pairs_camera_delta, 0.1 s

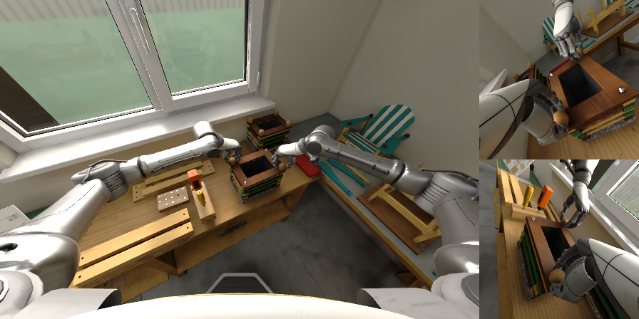R 204 34 768, 2 66 75, -93 -27 26, 24, tips 15 31 134, 25 72 135, 6 71 135, -11 68 132. L -33 5 789, -1 66 75, -85 39 -35, 23, tips 15 -30 133, 25 -69 135, 6 -71 135, -11 -66 132. Base. Head 0 49. Camera 787, 0 -66 -75

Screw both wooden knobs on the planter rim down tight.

R: position x=-2 y=+1 z=-1 rotation rx=+0.9 ry=+18.0 rz=+21.8 grip=-15 thumb thumb_x=+1 thumb_y=+14 thumb_z=-4 index index_x=-1 index_y=-9 index_z=-2 middle middle_x=+0 middle_y=-3 middle_z=-1 ring ring_x=+0 ring_y=+0 ring_z=+0 | L: position x=+0 y=-2 z=+1 rotation rx=+0.0 ry=+18.5 rz=+21.0 grip=-15 thumb thumb_x=+1 thumb_y=-13 thumb_z=-4 index index_x=-1 index_y=+9 index_z=-3 middle middle_x=+0 middle_y=+6 middle_z=-2 ring ring_x=+0 ring_y=-1 ring_z=+0 | base forward=+0 left=+0 turn_left=+0.0 | head pan=-0.2 tilt=+0.0
